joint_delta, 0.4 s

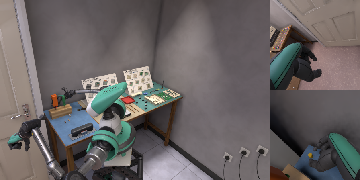R joints 104 69 -104 69 124 -27 32, 687 -436 71, 39 67 -63, 84 -54 -6, 14, tips 15 27 124, 15 67 126, 7 44 74, -10 40 66, -21 39 59. L joints 122 77 -70 107 93 -92 22, 472 330 292, 0 0 -100, -99 17 0, 15, tips 15 -26 124, 15 -68 125, 6 -44 74, -9 -40 66, -21 -39 60. Torso joints 192. Base. Camera -113 1024 1065, 2 -89 -45, -99 -6 8

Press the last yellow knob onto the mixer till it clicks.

R458446494443571534439499t500500500i500500500m500499500r500500500l500500500 L500500500500500500500499t500501500i500500500m500500500r500500500l500500500 B500500500
